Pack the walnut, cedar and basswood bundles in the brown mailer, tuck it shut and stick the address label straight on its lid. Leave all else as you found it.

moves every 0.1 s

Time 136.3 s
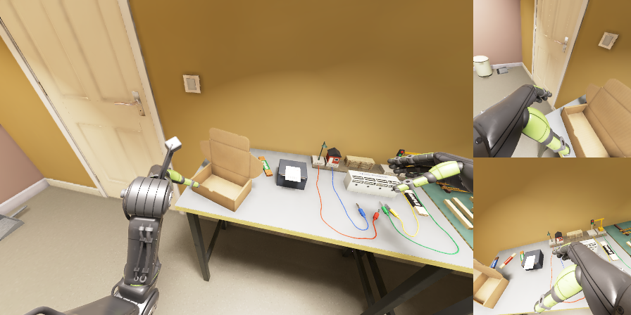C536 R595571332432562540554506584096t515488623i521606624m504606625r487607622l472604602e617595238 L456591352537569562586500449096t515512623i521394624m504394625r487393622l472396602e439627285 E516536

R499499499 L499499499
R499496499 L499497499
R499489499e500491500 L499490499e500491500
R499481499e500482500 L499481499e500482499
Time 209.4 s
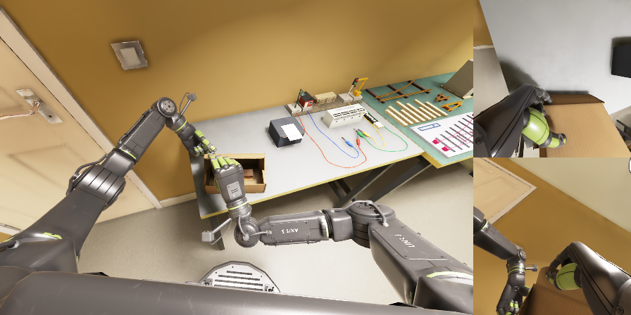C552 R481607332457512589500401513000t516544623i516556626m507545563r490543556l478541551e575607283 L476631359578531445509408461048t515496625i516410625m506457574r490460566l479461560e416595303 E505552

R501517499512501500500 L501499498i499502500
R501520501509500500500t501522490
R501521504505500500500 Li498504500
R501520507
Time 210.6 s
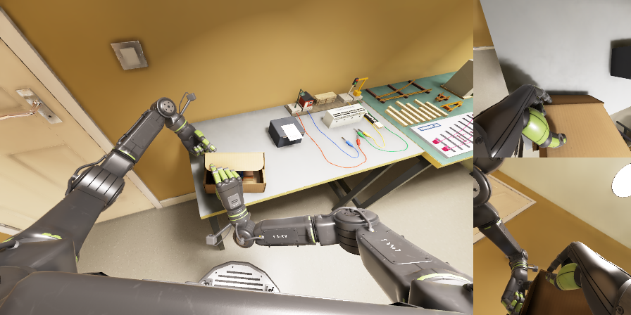C552 R481618331456498590500400498000t514541625i516555625m507545563r490543556l478541551e569611280 L476631359578532446509409459048t515496625i515410626m506457574r490460566l479461560e415595302 E505552

R501510503494500499500t501497500i500504500 L499500497
R501508504492500500500t501489499i499508499m500500502r500499502l500499502 L500499497500500501500
R501507504490500500500t501485499i499511499m500498506r500497503l500499504 L500499497501500501500
R501507504488501500500t501488500i499510499m500499504r500498506l500499503 L501499496502501500500
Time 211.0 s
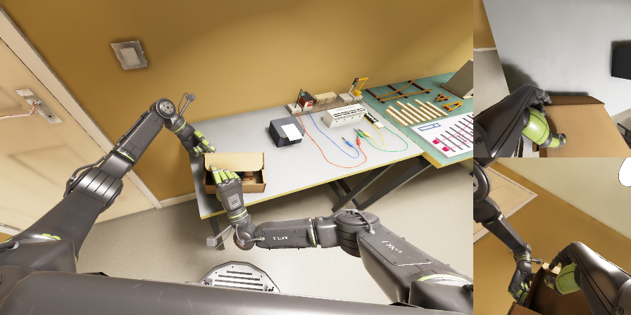C552 R481622332455507589500400508009t515532624i516567625m507545565r490541558l478541553e570612279 L476631359578533447510410458047t515496625i514412626m506457574r490460566l479461560e415596301 E505552

R502506503486501499500t500495500i499506499m499499508r500499504l501499505e506498500 L501499496503502500500
R502505501483501499500r500500503l501499504 L501499495505502501500
R502504501481500499500i499497499m500500506r500500502l501499504 L501499495506502501500
R502504500481500500500i499496500r500500502l500500502 L501500494507502501500
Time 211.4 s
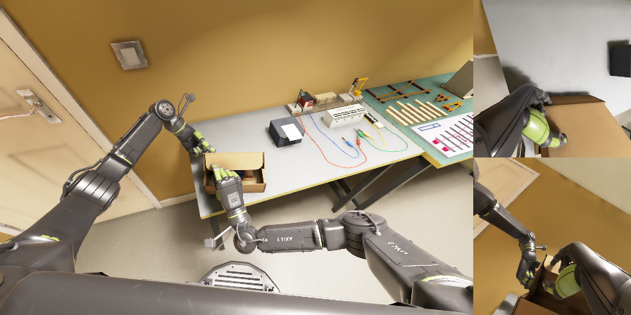C552 R481625332456528585500405531017t515527624i515574625m506544573r490540562l479539558e574611278 L476631358577537448509413451046t516496625i514412625m506457574r490460566l479461560e413597299 E505552

R502505498481501500500i499494500r500500502 L502500494509502502500i500504500
R502506496481501499500i499494500r500500502l500500501 L502500494510503502500
R502507496482500499500r500500502e506498500 L501500494510503502500t498499500i501503500
R501507496483500500500i500496500e505497502 L501500494509502502500i500502500
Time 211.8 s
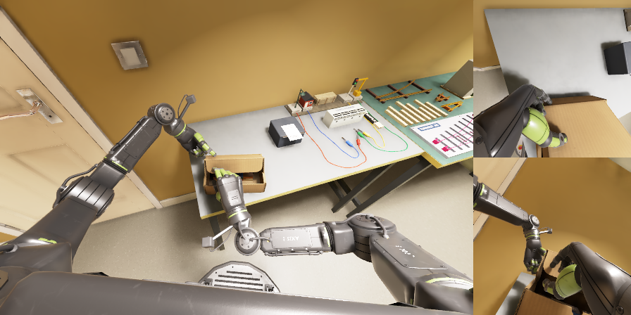C552 R481629330456549575500416555014t515527624i515568624m507544574r490540565l479539560e577611277 L476632357574546451509421439046t517496625i514413625m506457574r490460566l479461560e409599296 E505552

R501506496484500500500i500498501 L501501494509502502500t497499499i501502500
R501505497487500499500 L501501495509502502500i501501500
R501504498491500499500 L501501495507502501500t496500499
R500502499495500500500i499502501
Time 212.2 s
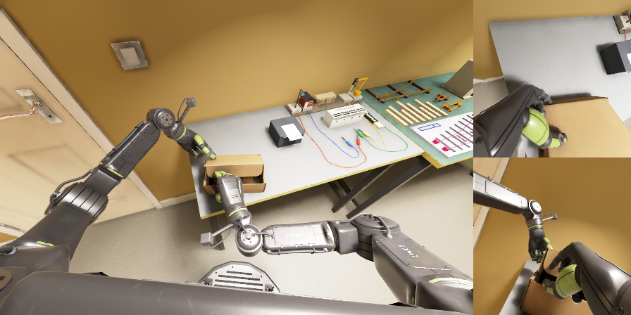C552 R481632328456562565500428569012t515527624i515564625m507544574r490540566l479539560e578611276 L476633355572554455509429430046t517495624i515413625m506457574r490460566l479461560e406600293 E505552

Ri499504501 L501500498501501501500i500501500
Ri499505501 Lt496500500i499500500
R501499501i499506501 Lt496499500
Lt496499500i500499500
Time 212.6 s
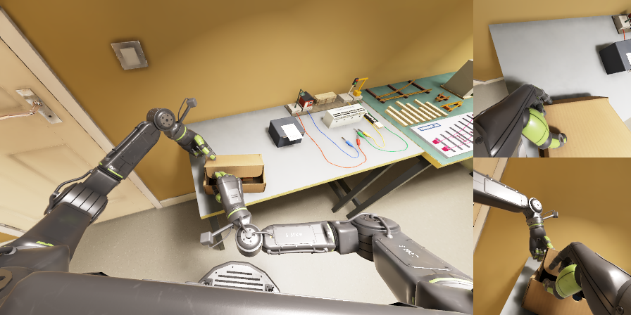C552 R481632328456563564500429571012t515527624i515564625m507544574r490540566l479539560e578611276 L476633355571555455510430429046t516496624i515412625m506457574r490460566l479461560e406600293 E505552

R501502499499499500500i499507501 L500500496502499500500t495499500
R502506495498498500500 L499500494505498501500
R503509493498498500500i499507501 L499501493508499502500i500499500
R502510495 L500502493511501503500
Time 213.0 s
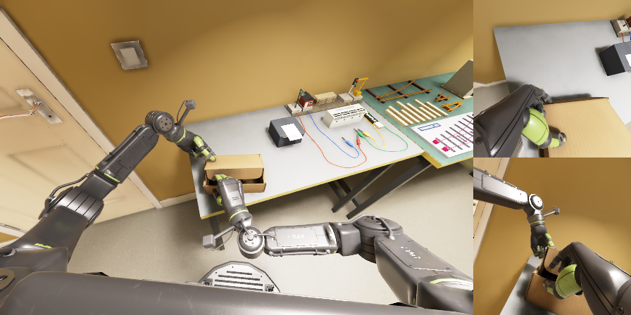C552 R481635325454565561498431572014t515527624i515567626m507544574r490540566l479539560e579611275 L476633354571558460512435425046t515495624i515411625m506457574r490460566l479461560e404601290 E505552

R502509497500500500500 L500502493512502503500t495501500
R501507498i500505500 L501503493512503503500
R501501496e500499501 L501504493513503504500
R501493490 L501505493514502505500
